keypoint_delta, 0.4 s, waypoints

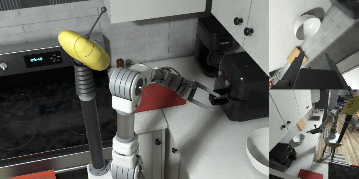R 293 917 1041, 86 51 -10, 44 -63 64, 54. Camera 2207, -2 63 78, 100 4 0

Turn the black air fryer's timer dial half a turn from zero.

R531610626529449477505479509
